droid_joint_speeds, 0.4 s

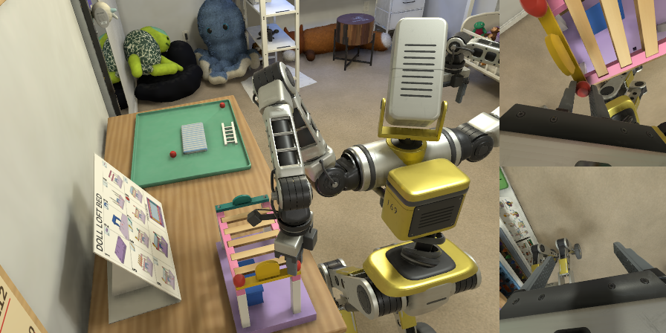R joints -5 115 28 116 -58 97 -145, 320 -338 221, 0 0 -100, 0 -100 0, 110. L joints 166 22 25 121 28 65 -122, -168 390 206, 0 0 -100, 76 -65 0, 25. Torso joints 235. Base. Camera -711 583 913, 79 -16 -60, -26 -96 -8

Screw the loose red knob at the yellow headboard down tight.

[0.00, 0.00, 0.00, 0.00, 0.00, 0.00, 0.00, 0.00, 0.14, -0.26, 0.14, 0.01, -0.29, -0.13, -1.05, 1.00, 0.001, 0.000, 0.000, 0.000]
